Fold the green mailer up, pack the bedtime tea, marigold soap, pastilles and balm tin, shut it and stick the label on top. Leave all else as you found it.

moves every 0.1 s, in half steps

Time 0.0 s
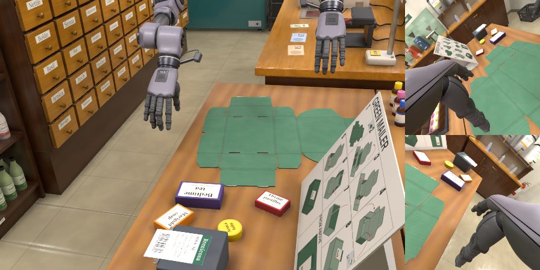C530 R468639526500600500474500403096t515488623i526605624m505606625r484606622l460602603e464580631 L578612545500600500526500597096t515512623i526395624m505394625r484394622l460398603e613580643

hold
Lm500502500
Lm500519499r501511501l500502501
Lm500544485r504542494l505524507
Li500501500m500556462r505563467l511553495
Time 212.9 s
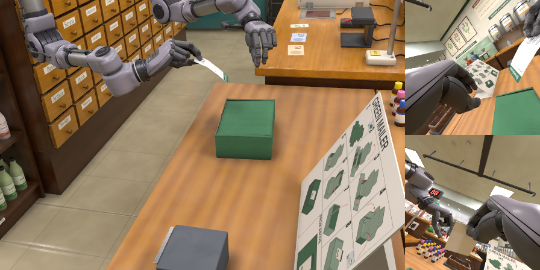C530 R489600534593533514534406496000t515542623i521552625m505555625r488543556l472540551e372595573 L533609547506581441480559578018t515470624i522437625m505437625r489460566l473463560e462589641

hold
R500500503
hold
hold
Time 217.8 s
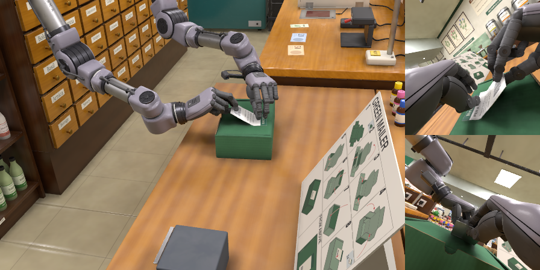C530 R513637530589545511546412492000t515541624i521552626m505554624r488543556l472540551e396606563 L531641525506580441480559578014t516466623i522437625m505437625r489460566l473463560e466599624

Rt500499500i500501500m500501501
Rt500498500i500501500m500502500 Lt497514502
Rt500496500i500503500m500504500
Rt500492500i501508499m500507500r500499503l500499502 Lt497514502
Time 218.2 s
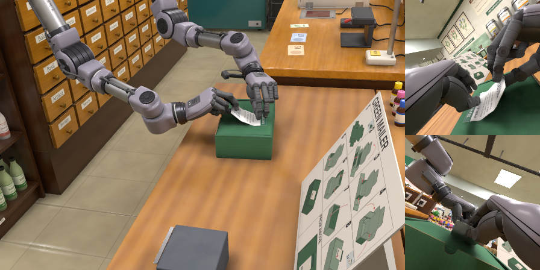C530 R513637530589545511546412492001t515539624i521554626m505556624r488543556l472540551e396606563 L532641525506580441480559578015t516467624i522437625m505437625r489460566l473463560e466599624

Rt500489500i501510499m500508500r500498506l500499504 Lt497515502
Rt500489500m500505501r500497507l500499504 Lt496515502
Rt500491500i500504500r500499506l500499505 Lt496516502
Rr500500504l500499504
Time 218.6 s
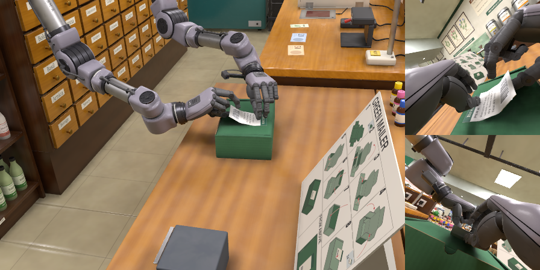C530 R513637530589545511546412492022t515527624i522564625m505563625r489540563l473539555e396606563 L532641525506580441480559578016t516467624i522437625m505437625r489460566l473463560e466599624

Rt500498500r500500503l500499504 Lt496517502
Lt496517501
Rt500502501
Rt500503501 Lt496517501
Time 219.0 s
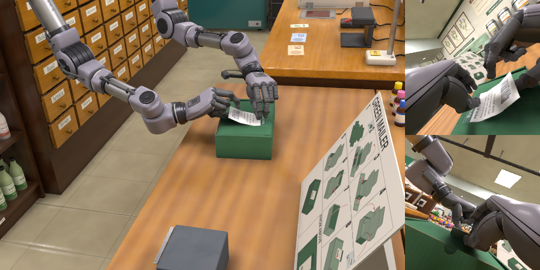C530 R513637530589545511546412492024t515525624i522564625m505563626r489540566l473538559e396606563 L531641525506580441480559578017t515468624i522437625m505437625r489460566l473463560e466599624

Rt500504501 Lt496517502
Rt500503500
Rt499503500 Lt496517503
Rt499502499
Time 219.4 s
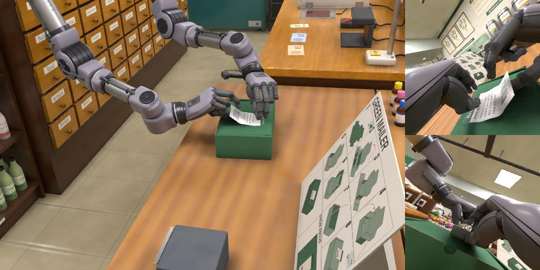C530 R513637530589545511546412492020t515529625i522564625m505563626r489540566l473538559e396606563 L531641525506580440480559578017t515469624i522437625m505437625r489460566l473463560e466599624

Rt499502499 Lt496518503
R498502501 Lt496518502
hold
hold
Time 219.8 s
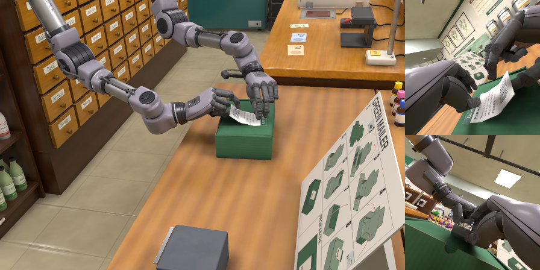C530 R513637530589545511546412492018t515531624i522564625m505563626r489540566l473538559e396606563 L532640525506580440480559578017t515469625i522437625m505437625r489460566l473463560e466599624

hold
R488500504 Lt496519501
R477500506t500499500
R469500508 L497514507
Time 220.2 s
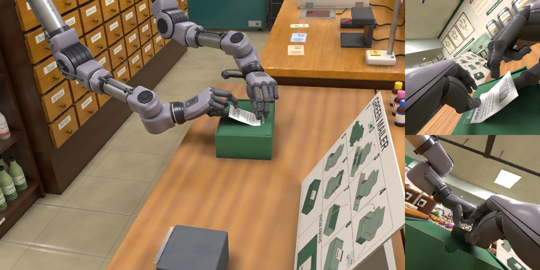C530 R511637530589545511546412492018t515530624i522564625m505563626r489540566l473538559e394607564 L532641525506580440480559578018t515470624i522437625m505437625r489460566l473463560e466599624

R469498508500498503500
R480492507496492508500
R499486506491484514500
R523482501485472523500
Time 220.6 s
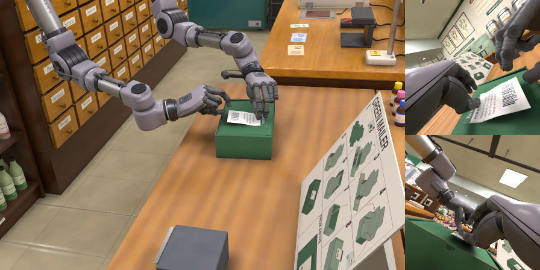C530 R506636531585551514552414498019t515530624i522564625m505563625r489540566l473538559e391608567 L531641525506580440480559578018t515469624i522437625m505437625r489460566l473463560e466599624

R545484497481466531500 Lt496518502
R557502494482468533500
R558520495485472528500
R544526496490482517500
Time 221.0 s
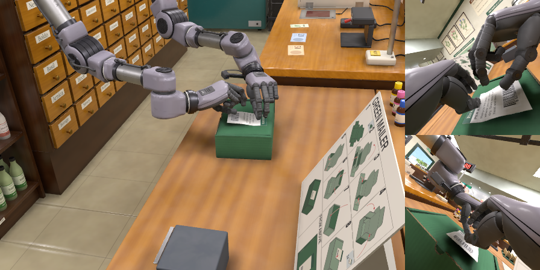C530 R517637530567570525566429523019t515530624i522564625m505563625r489540566l473538559e408598557 L532641525506580440480559578018t515470624i522437625m505437625r489460566l473463560e466599624

R525526497494492509500
R510526500 Lt495517502
R506518501 Lt495517502
R501514502t500499501
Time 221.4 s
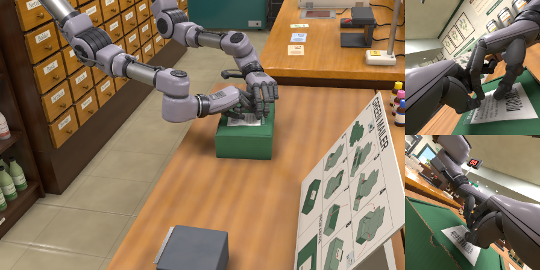C530 R521641530563573526568432527016t515532623i522564625m505563625r489540566l473538559e414592551 L532640524506580440480559578018t515470624i522437625m505437625r489460566l473463560e466599624

R497508502 Lt496516502
R482506506t499495502 Lt496516502
R465504510t499494502
R457506512t499493502
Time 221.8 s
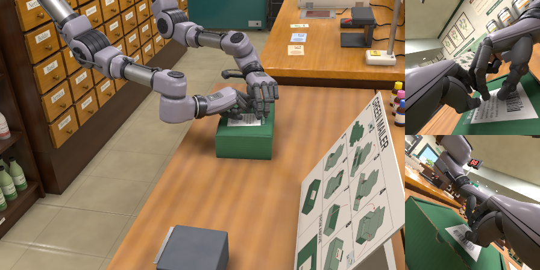C530 R519641530563573525568432527014t515534624i522564625m505563625r489540566l473538559e411596554 L532640525506580440480559578018t515470624i522437625m505437625r489460566l473463560e466599624

R458506510t499492502
R471504508
Rt499491502
Rt500490502
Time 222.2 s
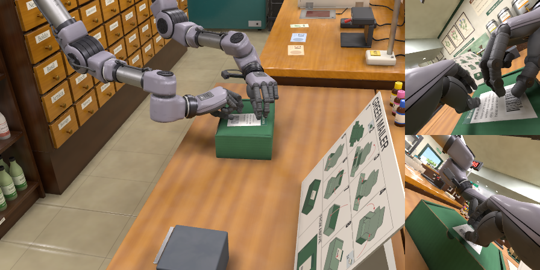C530 R513641531563573525568432527015t515534624i522564625m505563625r489540566l473538559e406600557 L532641525506580440480559578017t515469624i522437625m505437625r489460566l473463560e466599624

Rt500490501
Rt500490501 L495514506t496516502
Rt500489501 L484512509503504500500
L471510511503508500500
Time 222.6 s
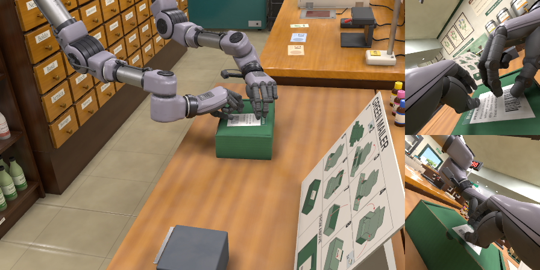C530 R513641531563573525568432527017t516531624i522564625m505563625r489540566l473538559e406600557 L530640525505580441482559579018t513470624i522437625m505437625r489460566l473463560e466599624

L459512512501510502500
Rt499490502 L459512512501510502500
L485512506501504502500t501515502
L513514501501494502500t502514502
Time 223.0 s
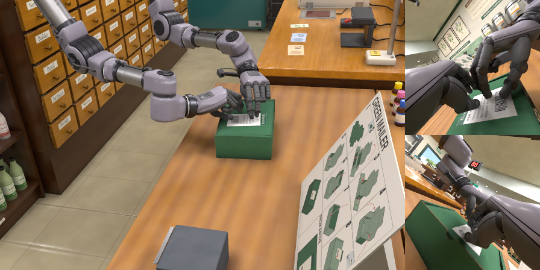C530 R513641531563573525568432527017t515531624i522564625m505563625r489540566l473538559e406600557 L526640526503580441485559579020t512471625i522437625m505437625r489460566l473463560e463601626

L528514497501490502500t502513501
Rt499489502 L532514497500490500500
L528514497t496511501
Rt499488502 L520512500t495511501
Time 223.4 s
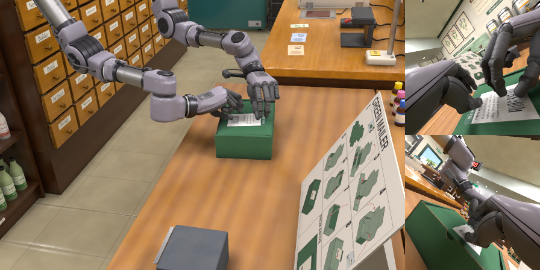C530 R513641531563573525568432527017t515531624i522564625m505563625r489540566l473538559e406600557 L533640524505580441480559578020t519471624i522437625m505437625r489460566l473463560e467598624

L514512502t494511501
R497508507500498500500 L512512499502502499500t493511501
R501508529500486500500 L502512476502512499500t492511501
R505508548500476500500t500488502 L496512456502520499500t492511502
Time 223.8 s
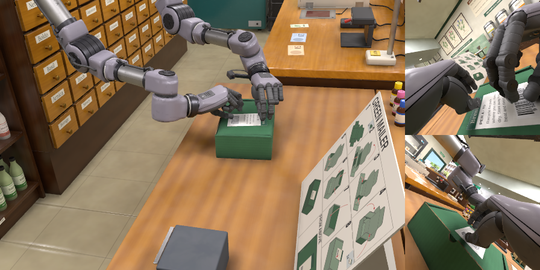C530 R513641533562573528567432531017t514531624i522564625m505563625r489540566l473538559e407599557 L534640522503581441483559579019t516470624i522437625m505437625r489460566l473463560e472594621

R505508541501482502500 L494510467500514500500t494511502
R497508517501494502500t501488502 L494512495500504500500t496510502
R488510484503512500500t502489501 L495516531500490500500
R484510457503524500500 L501514556500482500500t498509501
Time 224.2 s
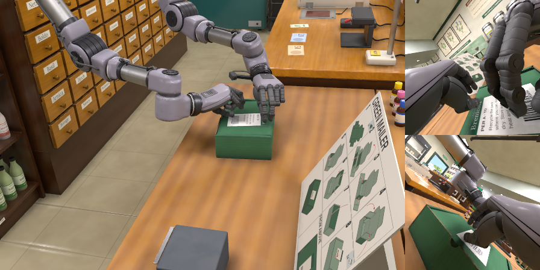C530 R514641534562573529566432531018t517530624i522564625m505563625r489540566l473538559e408598557 L535641521503580441484559579016t513468624i522437625m505437625r489460566l473463560e475592619

R479510444500518500500t499489501 L505512568500486500500
R484508440 L507510569t499512502
R495506462t496488502 L503508542
R504506485 L491508519t499513502
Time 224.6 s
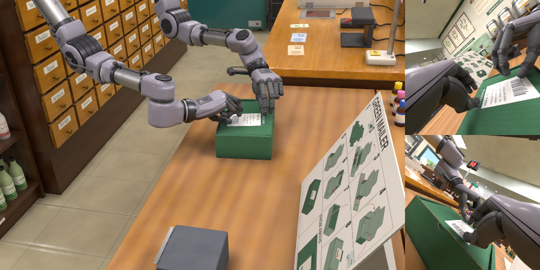C530 R512641525563573526567431528018t518530624i522564625m505563625r489540566l473538559e406597551 L536641531506580441480559578017t514468624i522437625m505437625r489460566l473463560e469600628

R525508494t495488502 L468510513503504500500t499513502
R541506492t494488502 L451506513501508502500t500513502
R526492491t494488502 L466492515501504502500t501513502
R496476495t494486502i500502501m500503500 L490478520501496502500t502514502i500498501m500498500
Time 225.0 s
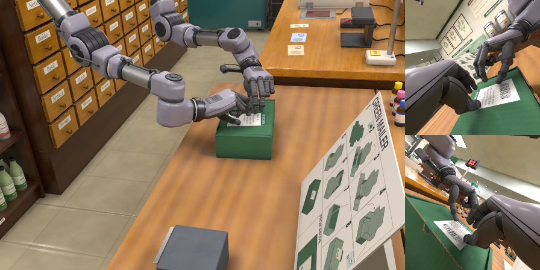C530 R518639523563573526568432528025t514524626i522564625m505563626r489540566l473538559e413591546 L530639533505581441482559579026t513477626i522437625m505437625r489460566l473463560e463603631

R472464498t496490500i500502500 L501464529
R463454500t500501499i500501500m500502500 L502454538500498500500t501497499i500498500
R458450500t503505499i500504500m500504500 L504452546i500496500m500496500
R457454502t503508499i500502500m500501500 L502456550t500491499i500499500m500499500
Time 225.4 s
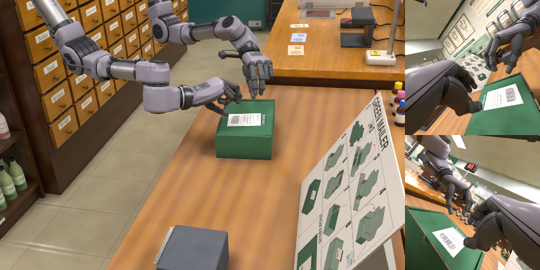C530 R510629522563573525568432528031t513521625i522567625m505567626r489540566l473538559e404599552 L530629542506581441481558579030t515478625i522433626m505433625r489460566l473463560e460606636

R454456504t503502499i500505500m500504500 L499456550t500497499i500496500m500496500
R454454504t501502499i500501500m500501500 L499454550i500499500m500498500
R456454504t501497500i500504500m500505500 L501456549t500504500i500495500m500495500
R457456502t500499500i500501500m500502500 L502458548t500501500i500499500m500499500
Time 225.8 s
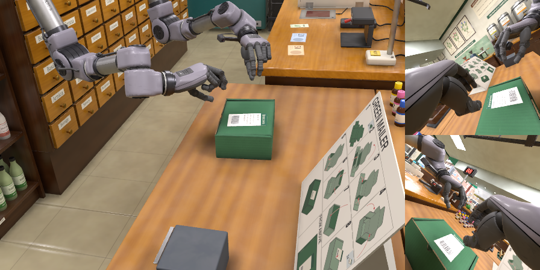C530 R499619523563573525568432528032t515523624i523570625m505571626r489540566l473538559e396604556 L530619553506581441481558579032t515477625i523430626m505430625r489460566l473463560e459609646

R462464502t500496500i500505500m500505500 L501464539t500503500i500497500m500497500
R472474503t500495500i501505500m500505500 L499474530t500505500i501495500m500495500
R487486502 L499486516t500506500m500494500
Lm500496500
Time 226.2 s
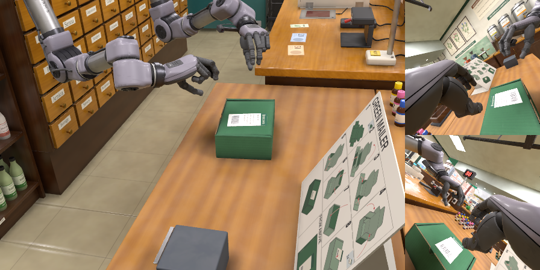C530 R494614523563573525568432528042t515518624i523576625m505576626r489540566l473538559e391606557 L530614559505581441481558579042t515482625i523425626m505424625r489460566l473463560e461609652

Ri500501500 Li500498500
hold
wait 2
R500500497 L502500499
hold
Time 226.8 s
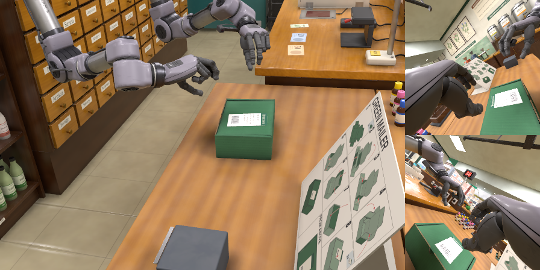C530 R494614523563573526568432528043t515518624i523576625m505576626r489540566l473538559e391606557 L530615559505581441481558579044t515483625i523424626m505424625r489460566l473463560e461609652

R500500497
hold
hold
hold
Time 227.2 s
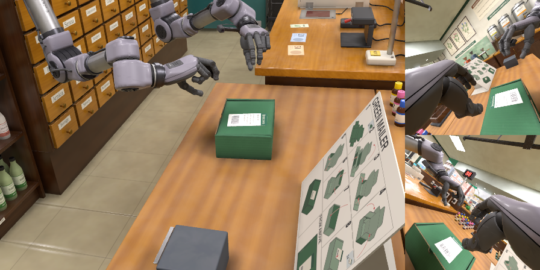C530 R494614523563573526568432528043t515518624i523576625m505576626r489540566l473538559e391606556 L530615558505581441481558579044t515483625i523424626m505424625r489460566l473463560e461609652

hold
hold
hold
hold
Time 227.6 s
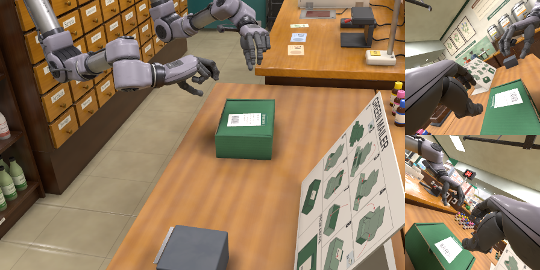C530 R494614523563573525568432528043t515518624i523576625m505576626r489540566l473538559e391606556 L530614558505581441481558579044t515483625i523424626m505424625r489460566l473463560e461609652

done
